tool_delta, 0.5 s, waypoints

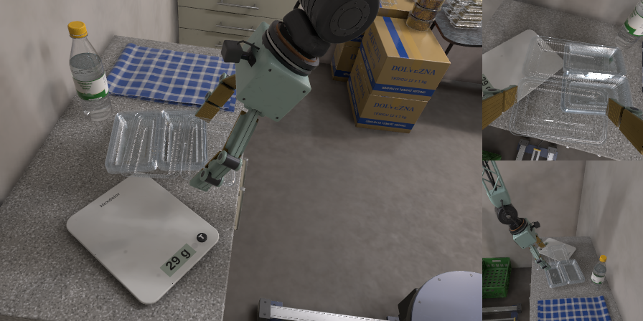R -30 488 475, -51 86 -2, -3 0 100, 164. Camera 575, 7 73 68, 100 -9 0

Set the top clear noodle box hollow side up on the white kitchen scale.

R540393533495494507497
